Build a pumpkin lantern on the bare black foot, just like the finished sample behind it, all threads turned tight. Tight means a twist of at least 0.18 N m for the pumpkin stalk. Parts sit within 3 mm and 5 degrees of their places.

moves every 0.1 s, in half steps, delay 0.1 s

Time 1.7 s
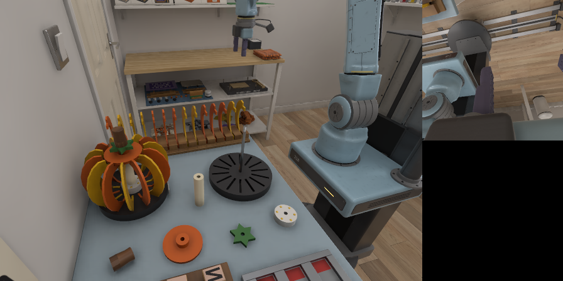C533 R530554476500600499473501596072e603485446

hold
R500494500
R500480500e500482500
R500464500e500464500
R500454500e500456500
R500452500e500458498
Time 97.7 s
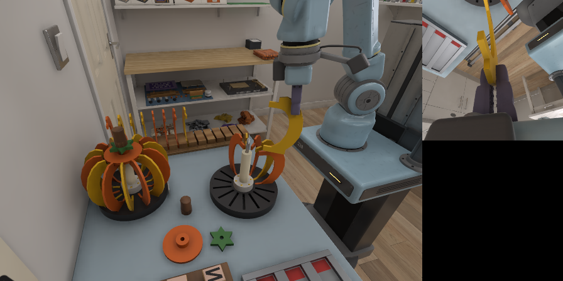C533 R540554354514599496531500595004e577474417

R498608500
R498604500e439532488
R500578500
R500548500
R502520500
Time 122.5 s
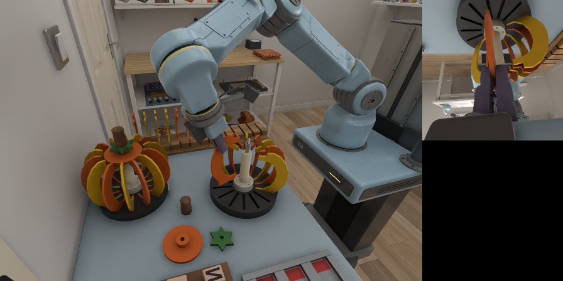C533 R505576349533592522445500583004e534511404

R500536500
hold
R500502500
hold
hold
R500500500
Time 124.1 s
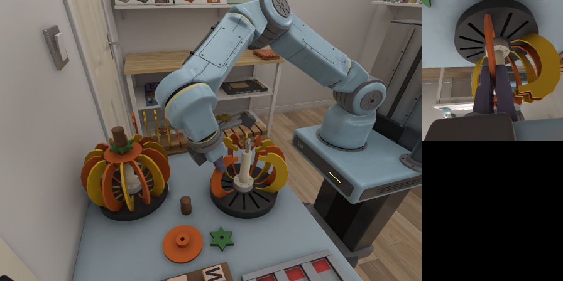C533 R505585349533592522445500584004e531515404

hold
R502500498500500500510
hold
R502500496
R502500496
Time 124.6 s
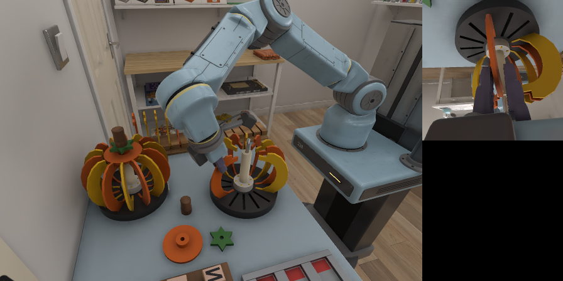C533 R505585349532592522445500583016e531515404

R502498496
R502496498
hold
hold
hold
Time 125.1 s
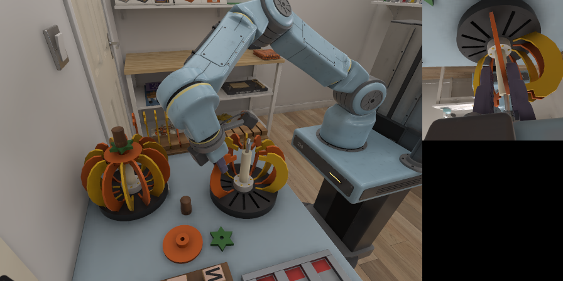C533 R506584349532592522445500583016e531514404

R500492500
R500478498
R500458498
R500446504
R493444520500492502500
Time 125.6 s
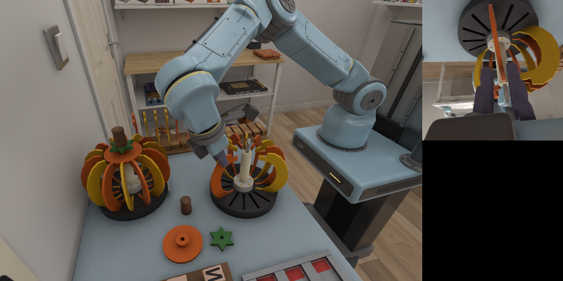C533 R506578348532592522445500583016e533512403

R483454539498480504500e515474523
R470472566496466506500e509476545
R456490593494454506500e510474563
R449498607494446506500e511474573
R449500611491444507500e513478579
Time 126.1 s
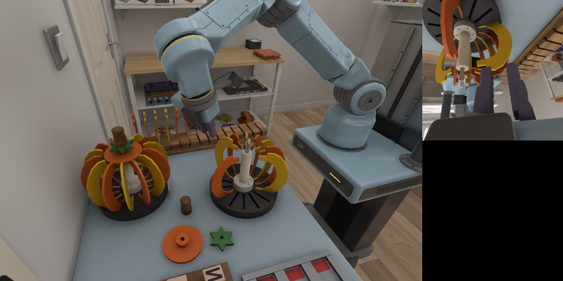C533 R497570368519595526420500560016e537503416

R449500611490444505500e515482581
R446500615490442505500e517486583
R449500611490444503500e517490581
R449500609490444503500e515498581
R449498609490444501500e515504579
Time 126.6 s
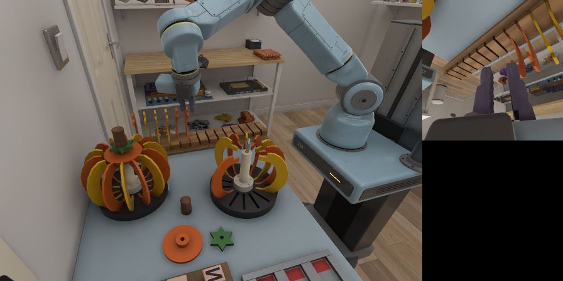C533 R484570396504597523401500516016e541500434

R453500605490446499500e513510575
R460510590492454499500e506516563
R469520568494464500500e501520548
R482528537496478500500e496520532
R493532514
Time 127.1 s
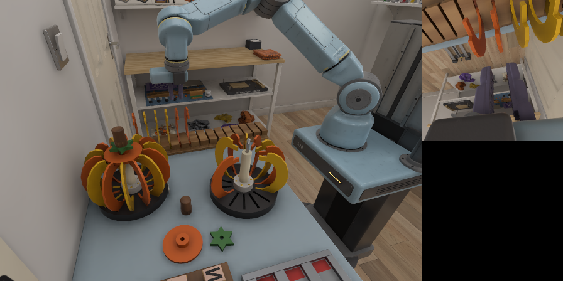C533 R473573420496599514404500473016e543504454

R498520502
R500508500
hold
hold
hold
Re505488486
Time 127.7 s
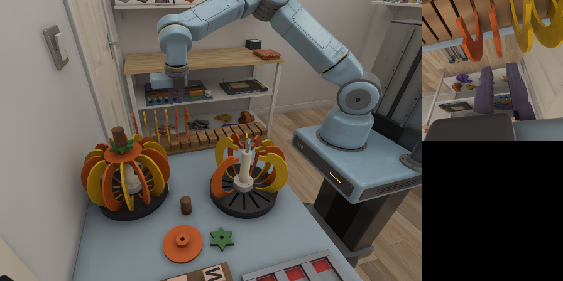C533 R473576420496599514404500473016e542506454

Re510476471
Re510472465
R500498500e510472465
Re510474465
R500498500500498500500e510478463
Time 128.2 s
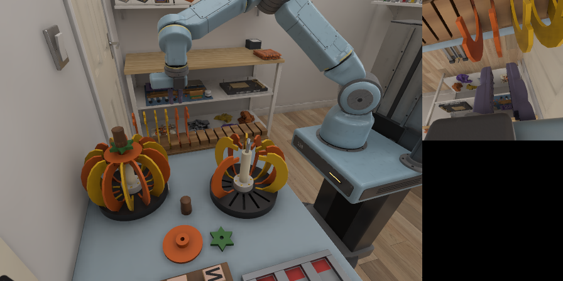C533 R473576420496599514404500473016e544500448

R500500500e508480462
Re508482462
Re508484464
R500498498e506486464
Re506486464
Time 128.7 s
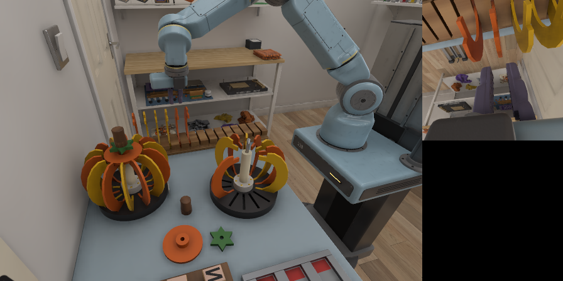C533 R473576420496599514404500472016e547494436

Re506488462
Re506492462
Re506492464
hold
Re501496486
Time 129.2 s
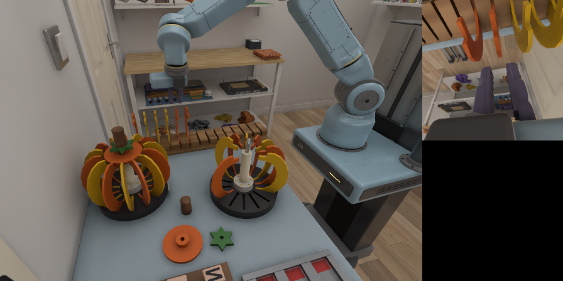C533 R473576420496599514404500472016e548492428

hold
hold
hold
hold
R496522500
R492542499500502500500
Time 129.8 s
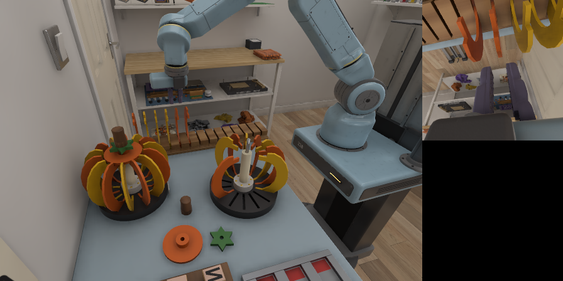C533 R473576420496599514404500472016e548492426

R490548499
R490538497
R494522498
hold
hold
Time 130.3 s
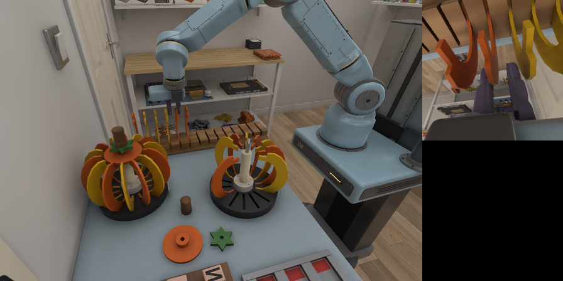C533 R471586419496599514404500473016e543496425

R502500500500500500484
hold
hold
hold
hold
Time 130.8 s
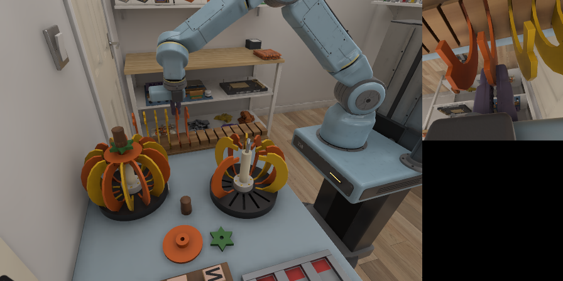C533 R471586419496599514404500473004e543496426

hold
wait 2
R500476500
R500452498
R511436485500490500500
R522432463500480500500
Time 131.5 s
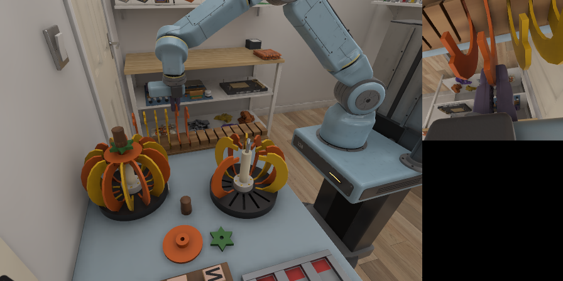C533 R471579419496599514404500472004e547493425

R536434436500466500500
R548442417500456500500
R554444409500450500500
R556442408500450500500
R554444407500450500500
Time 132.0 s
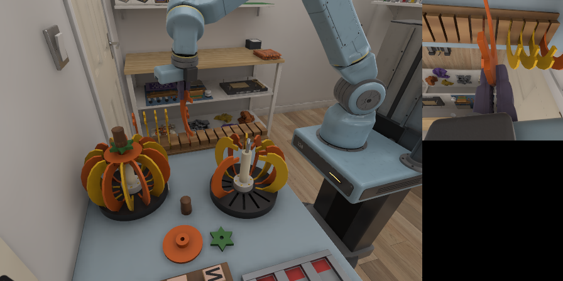C533 R481564402491599512418500443004e558484421

R554446405500450498500
R556444408500450500500
R554448411500452500500
R547458423500458500500
R536474438500468498500
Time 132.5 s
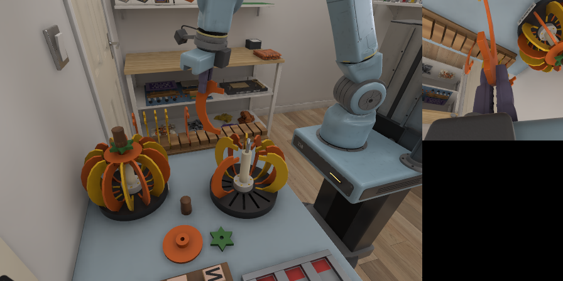C533 R498548374486599506457500410004e571476414

R520500463500480498500
R509518485500492500500
R502518496
hold
hold
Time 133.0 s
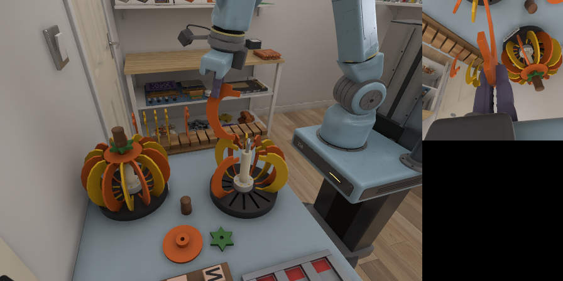C533 R502548368486599505469500405004e571476413

hold
R500516500500500498500
R500538500
R498570502
R498596502
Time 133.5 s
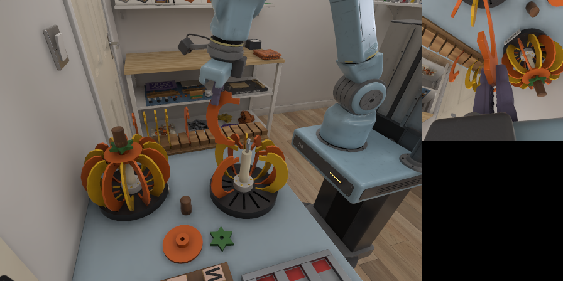C533 R502557368487599505468501405004e568478413

R498610500
R500606498
R500580500
R500550500
R500522500
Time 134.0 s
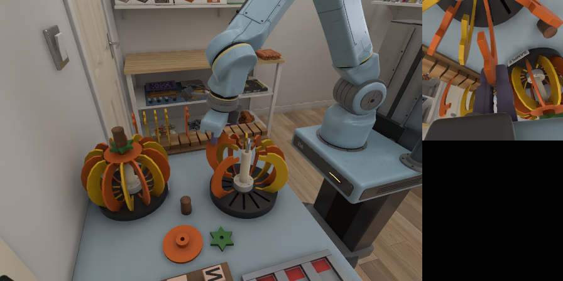C533 R501580368487599505469501405004e560483410

hold
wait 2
R500500500
R500504500
R502508500
R502510500
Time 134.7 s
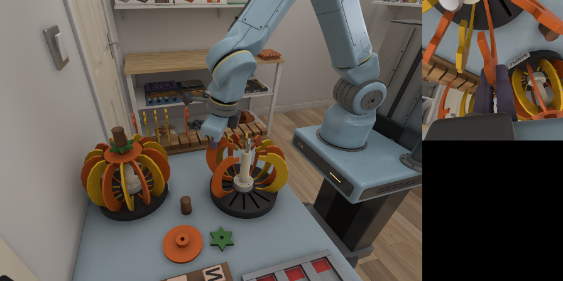C533 R502582368487599505469500405004e558484410

R500510500
R498512500
R500512500
R500512500
R500508500
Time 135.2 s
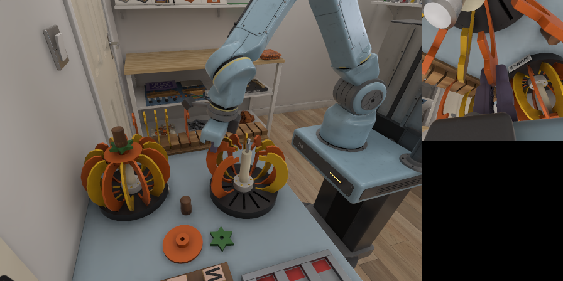C533 R502585368487599505469500405004e557485409

hold
R500502500
hold
hold
R500502502500500498510
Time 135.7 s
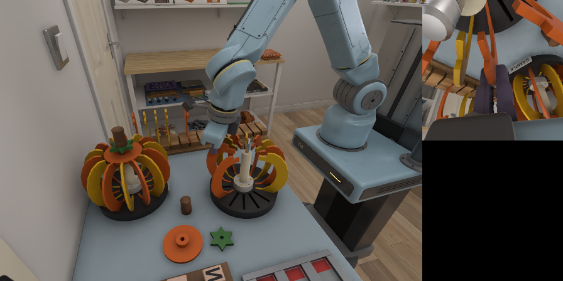C533 R502585368487599505469500405004e557486409

R500502504
R502502504
R502498504
hold
R502496502
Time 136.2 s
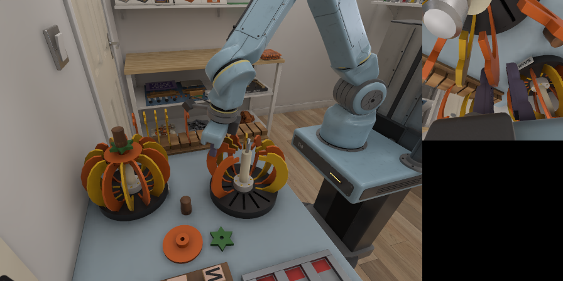C533 R502586368487599505469501405016e557486410

hold
hold
hold
hold
R500490500
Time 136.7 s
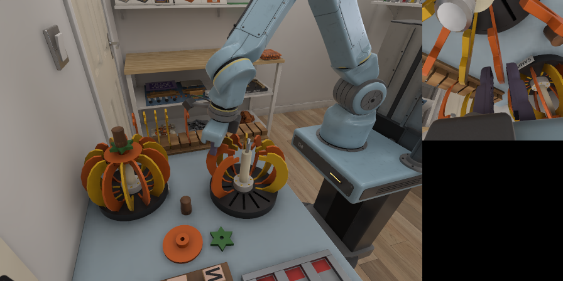C533 R502585369487599505469501405016e557485410

R500478500
R500460502
R498444504500502500500
R489444515500510500500
R476452530500518500500
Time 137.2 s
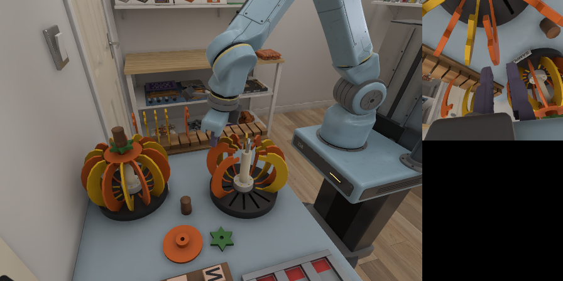C533 R502575369487599505467501405016e562482412

R456472553500530500500
R441490574500542502500
R432500588500550502500
R430500592500552500500
R426498593500554500500
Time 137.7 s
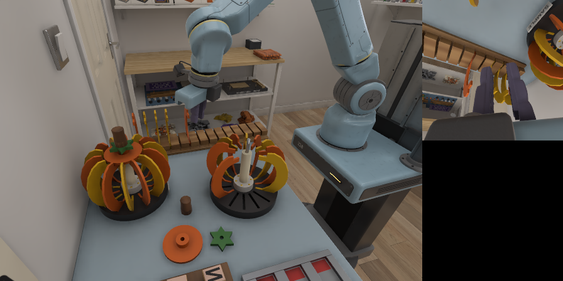C533 R488570387489599509436500423016e557484417

R428500591500554500500
R430500592500552502500
R434500586502550502500
R443510572502542500500
R456520553500530500500
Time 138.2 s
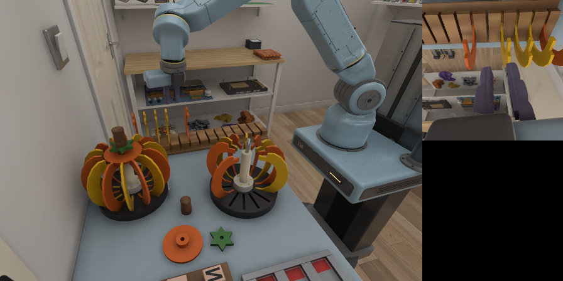C533 R469570412495599514407500463016e546494422

R476528530500518500500
R491530509
R498520500
hold
hold
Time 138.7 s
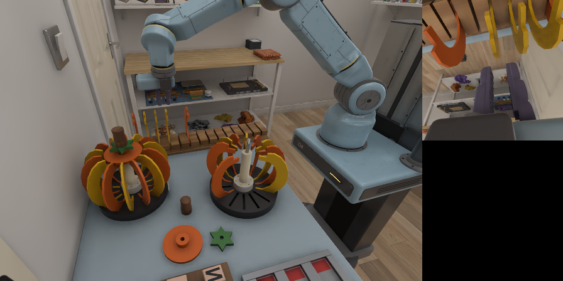C533 R464577417497599514404500473016e542498423

hold
R500520502
R500540502
R496546500
R492538499
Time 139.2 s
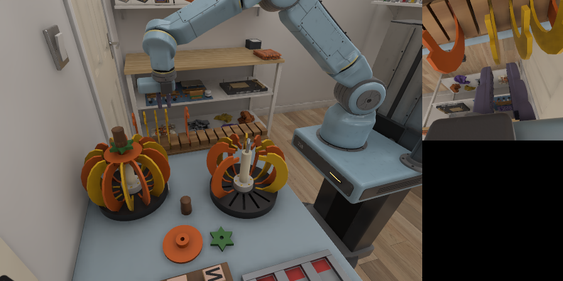C533 R464582417497599514404500473016e540500423

R494522500500500502500
hold
hold
R500500500502500500484
hold
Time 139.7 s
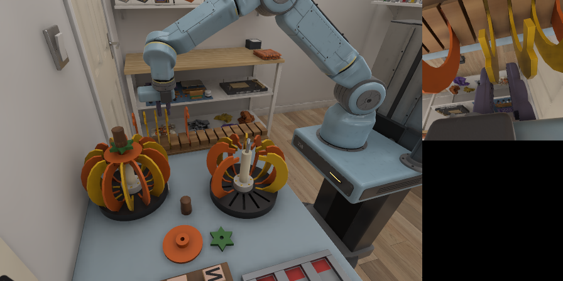C533 R463586417496599514404500473016e539501423

R500500498500500500500
hold
hold
hold
hold
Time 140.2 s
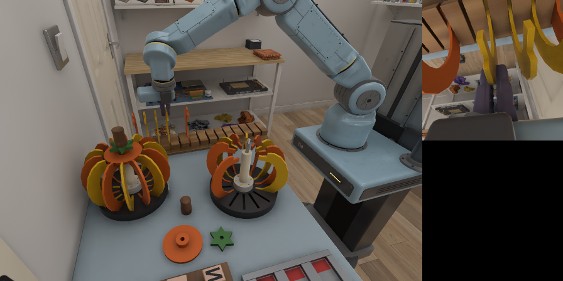C533 R463586417496599514404500473004e539501423

hold
R500476500
R500450500500502500500
R509426493500510500500
R517420481500522500500
R535430460500544500500
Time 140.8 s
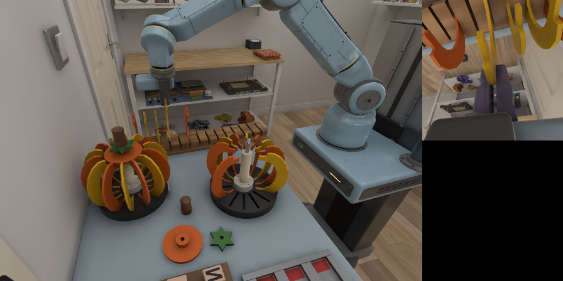C533 R464574416496599515402500479004e541498422

R552452441498566500500
R561468432498578500500
R563470430500582500500
R563472430500582498500
R563472426498584498500
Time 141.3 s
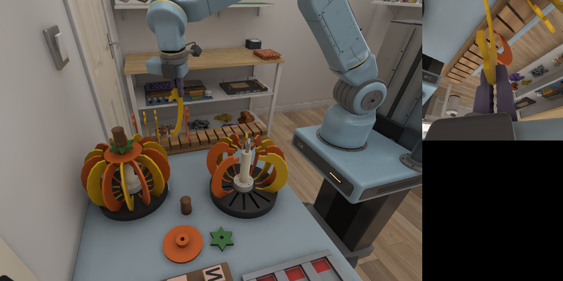C533 R481561398507599513414499550004e553488410

R563472428498582500500
R563472428500584500500
R563470428500582498500
R561472426498582498500
R561472428498582500500
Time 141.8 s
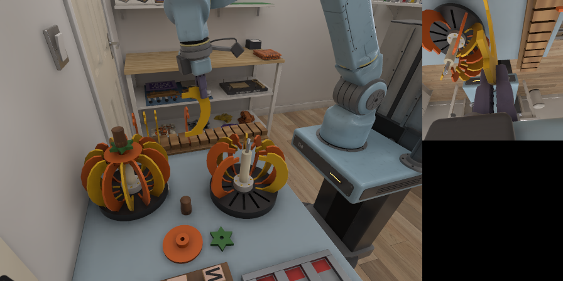C533 R497554378514599504474500597004e565482402

R561472428500584500500
R561470428500582498500
R559470428498582498500
R559472430498582500500
R557472430498582500500
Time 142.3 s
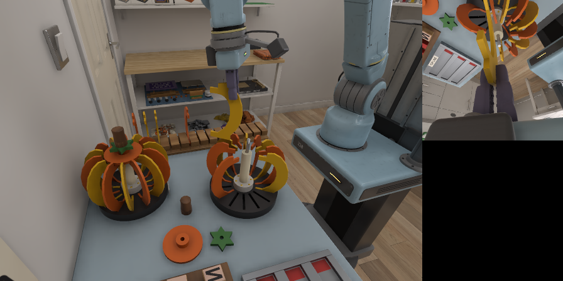C533 R512546360513599494543500590004e576477398

R557472432498578498500
R554474435500576498500
R546494445500566500500
R535520456500550500500
R520536473500532500500
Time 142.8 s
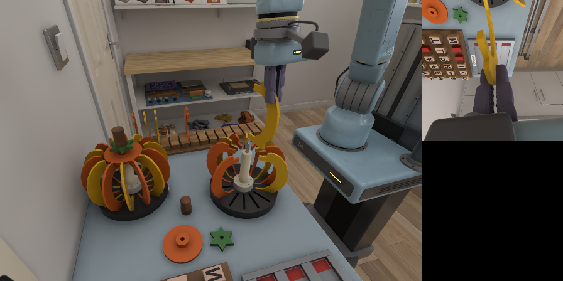C533 R526542343506599487590500544004e588473395

R509538489
R502526498498504500500
R500510500
hold
hold
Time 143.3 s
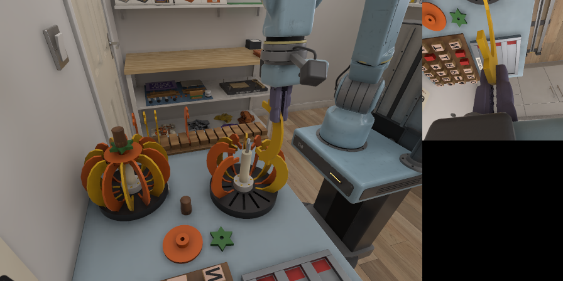C533 R528549341505599486594500534004e589473393

R498516502
R496538504502498498500
R494570502
R496596500
R500608500
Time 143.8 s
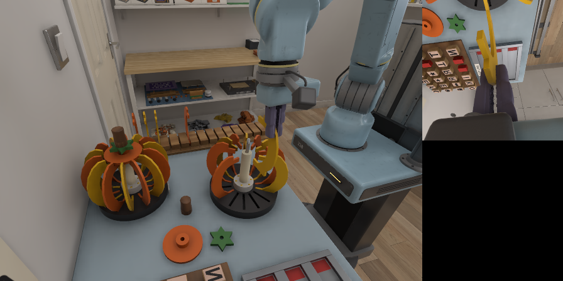C533 R527560341506599487594499535004e586475391

R500604500
R500578500
R500548500
R500520500
R500506500
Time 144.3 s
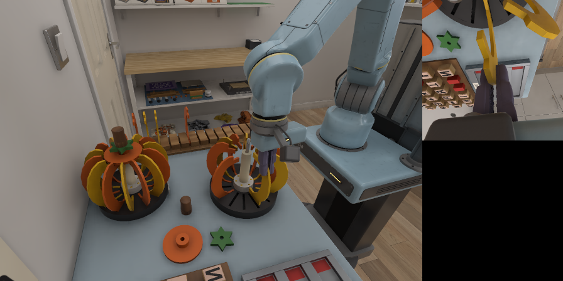C533 R527581341506599487594499534004e579480384

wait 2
R500500500
hold
R500504502
R500508502
R500512500
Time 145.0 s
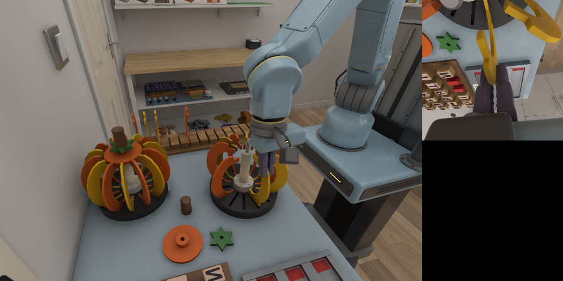C533 R527582341506599487594499535004e578481383

R500512500
R500510500
R500510500
R500512500
R500512500
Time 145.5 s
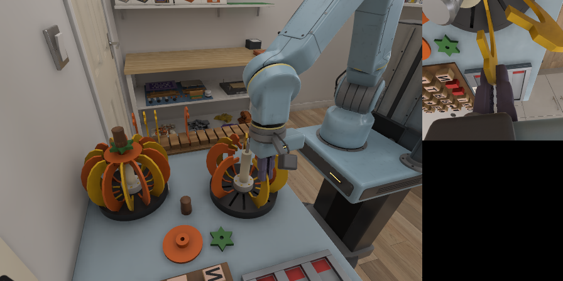C533 R527585341506599487594499534004e577482382

hold
R500504500
hold
hold
R498504500500500500510
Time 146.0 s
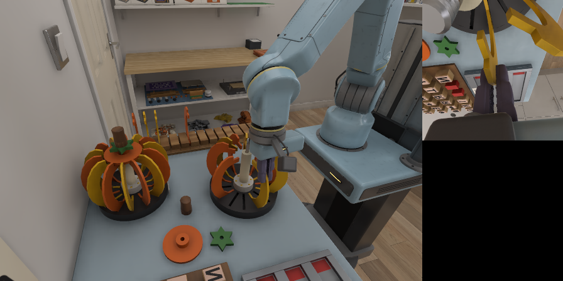C533 R527585341506599487594499535004e577482382

R496504500
R494504500
R496500498
R498496498
R498496500
